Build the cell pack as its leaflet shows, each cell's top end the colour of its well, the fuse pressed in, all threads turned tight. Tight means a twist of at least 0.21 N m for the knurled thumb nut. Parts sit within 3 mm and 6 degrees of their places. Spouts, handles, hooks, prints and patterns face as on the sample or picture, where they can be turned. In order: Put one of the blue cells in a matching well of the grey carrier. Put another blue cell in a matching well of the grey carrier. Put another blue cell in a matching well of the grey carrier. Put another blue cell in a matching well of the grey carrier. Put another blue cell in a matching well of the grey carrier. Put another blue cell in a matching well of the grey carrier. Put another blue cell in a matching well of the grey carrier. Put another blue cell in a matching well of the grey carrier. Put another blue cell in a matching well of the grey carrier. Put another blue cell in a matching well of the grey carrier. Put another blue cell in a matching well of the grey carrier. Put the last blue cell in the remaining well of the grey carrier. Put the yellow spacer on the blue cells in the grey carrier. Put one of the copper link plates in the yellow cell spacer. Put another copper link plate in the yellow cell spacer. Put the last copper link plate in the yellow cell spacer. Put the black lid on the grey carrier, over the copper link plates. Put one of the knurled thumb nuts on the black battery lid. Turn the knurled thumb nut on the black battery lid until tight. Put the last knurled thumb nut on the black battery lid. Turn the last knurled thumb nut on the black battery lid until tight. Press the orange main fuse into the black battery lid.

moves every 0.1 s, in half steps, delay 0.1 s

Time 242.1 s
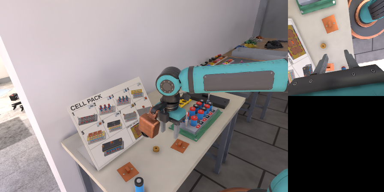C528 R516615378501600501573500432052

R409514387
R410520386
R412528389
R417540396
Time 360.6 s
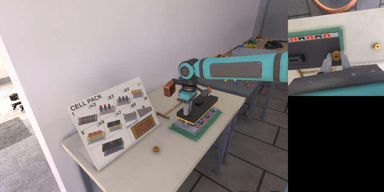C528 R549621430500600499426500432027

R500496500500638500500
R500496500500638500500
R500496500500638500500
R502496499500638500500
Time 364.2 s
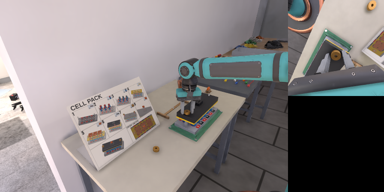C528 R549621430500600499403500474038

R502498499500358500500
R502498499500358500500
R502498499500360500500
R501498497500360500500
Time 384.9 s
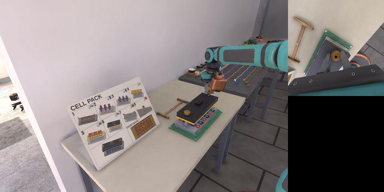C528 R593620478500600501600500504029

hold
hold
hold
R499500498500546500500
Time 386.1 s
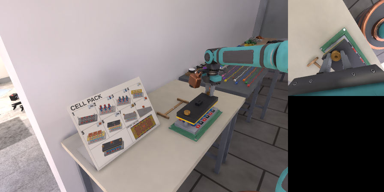C528 R593621478501600500516499401029

R499498498500644500500
R499498498500644500500
R499498498500642500500
R499498498500642500500
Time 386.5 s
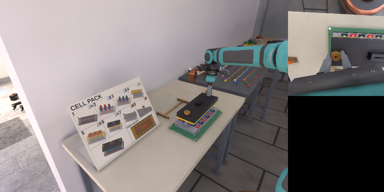C528 R593621478500600499437499422029

R499498498500642500500
R499498498500642500500
R499498498500642500500
R499498498500642500500
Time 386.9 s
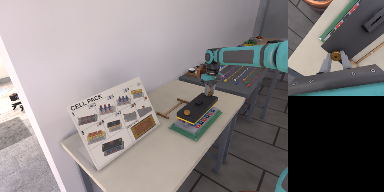C528 R593621478500600499400499494029

R499498498500644500500
R499498498500644500500
R499498498500642500500
R499498498500642500500
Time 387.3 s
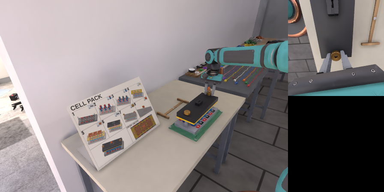C528 R593622478499600500422499563029

R499498498500640500500
R499498498500642500500
R499498498500640500500
R499498498500640500500
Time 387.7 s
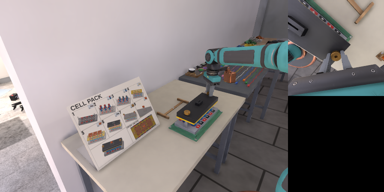C528 R593622478499600501505499600029

R499498498500636500500
R499498498500636500500
R501498497500632500500
R501498497500600500500
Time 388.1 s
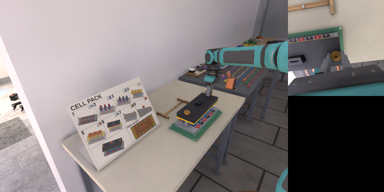C528 R593622478500600501575499566029

R501498497500556500500
hold
hold
hold
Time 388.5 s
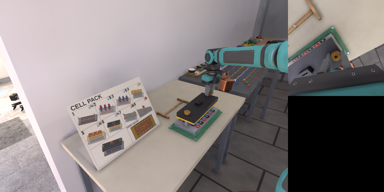C528 R593622478500600501589499545029

R499498498500500500510
R499498498500500500509
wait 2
R501498497500496500500
R501498497500464500500
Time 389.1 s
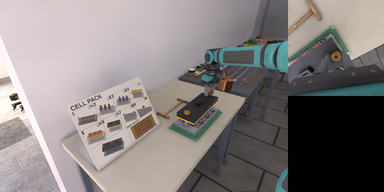C528 R593622478500600501589500545038

R501498497500420500500
R499496498500384500500
R499496498500368500500
R499496498500364500500
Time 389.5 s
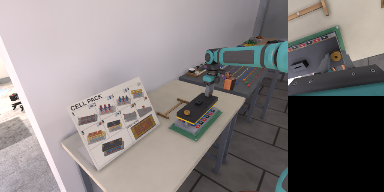C528 R593622478500600500560500580038

R501498497500364500500
R501498497501364502500
R501498497501364502500
R501498497503364501500
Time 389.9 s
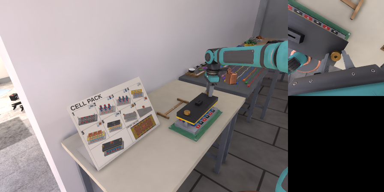C528 R593622478499600500494500600038

R501498497502364499500
R500498496502364499500
R500498496500364500500
R501498497500364500500
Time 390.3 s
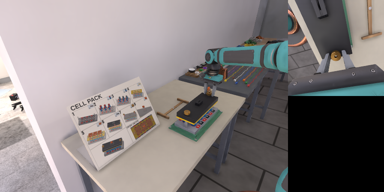C528 R593622478499600499417500556038

R501498497500364500500
R499496498501364502500
R499496498501364502500
R501496497501364502500
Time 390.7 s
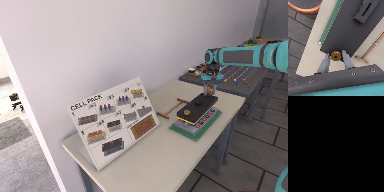C528 R593622478500600499402500480038

R501498497500364500500
R501498497500364500500
R499498498500364500500
R501498497500364500500
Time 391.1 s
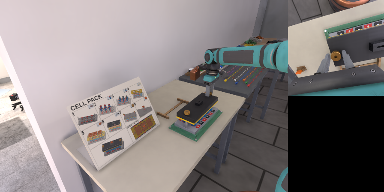C528 R593622478501600499447500415038

R501498497500364500500
R501498497500364500500
R500498500500364500500
R500498500500366500500
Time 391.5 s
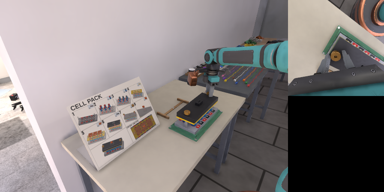C528 R593622478501600500524500403038

R500498500500368500500
R501498497500396500500
R501496497500434500500
R501496497500470500500
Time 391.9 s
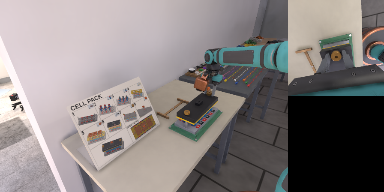C528 R593622478501600501582500443038

hold
hold
R499498498500500500462
hold
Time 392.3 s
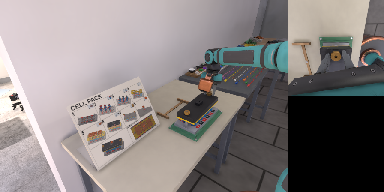C528 R593622478501600501586500450036

hold
hold
R499498498500504500500
R499498498500536500500
R501498497500580500500
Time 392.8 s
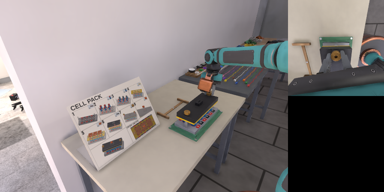C528 R593622478501600501586500449029

R501498497500618500500
R501498497500634500500
R499498498500636500500
R499498498500636500500
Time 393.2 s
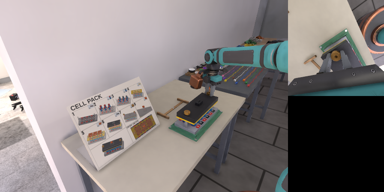C528 R593622478501600500527500404029

R499498498500638500500
R499498498500638500500
R499498498500638500500
R499498498500638500500
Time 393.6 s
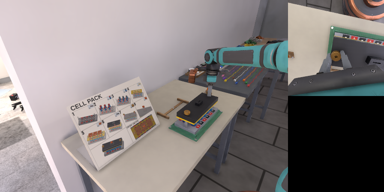C528 R593622478501600499449500414029

R499498498500638500500
R499498498500638500500
R499498498500636500500
R499498498500636500500
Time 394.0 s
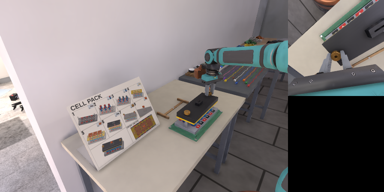C528 R593622478500600499405500469029

R499498498500638500500
R499498498500638500500
R499496498500638500500
R499496498500636500500
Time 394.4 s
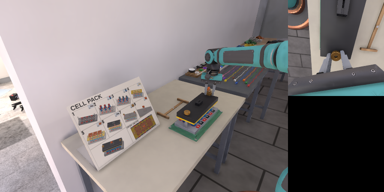C528 R593622478499600499417500556029

R499496498500638500500
R499496498500638500500
R499496498500638500500
R499496498500636500500
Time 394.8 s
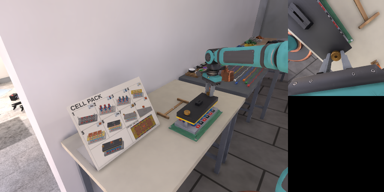C528 R593622478499600500474500597029

R499496498500636500500
R499496498500638500500
R501496497500638500500
R501496497500634500500
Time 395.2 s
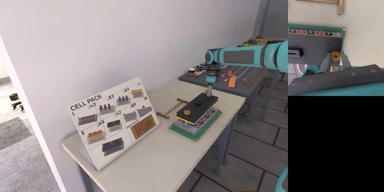C528 R593622478499600501560500580029

R501496497500600500500
R501496497500558500500
hold
hold
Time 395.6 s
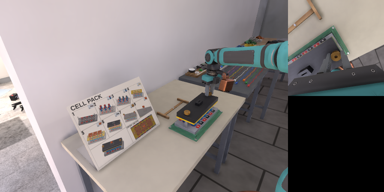C528 R593622478500600501589500545029

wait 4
R501494497
hold
hold
R501494497500500500510
R501494497500500500509
hold
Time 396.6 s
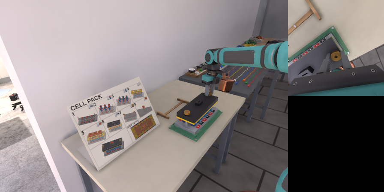C528 R593621478500600501589500545039

hold
R499498498500482500500
R499498498500442500500
R501498497502400499500
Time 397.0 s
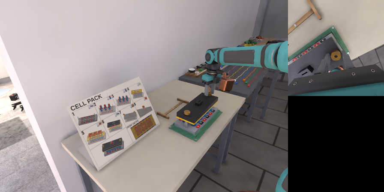C528 R593621478499600501584500554038

R501498497502374499500
R501498497502366499500
R499498498500364500500
R499498498500364500500
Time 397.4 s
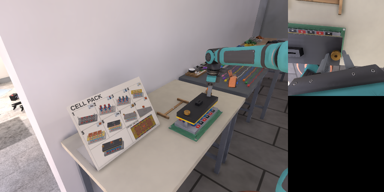C528 R593621478499600501524500597038

R499498498500364500500
R500496496502364499500
R500498496502364499500
R500498496500364500500
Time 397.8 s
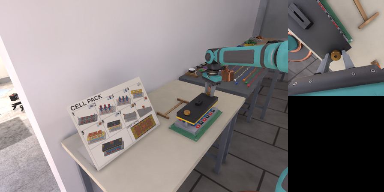C528 R593621478499600500446500584038

R501498497500364500500
R501498497500364500500
R501496497501364502500
R501496497501364502500
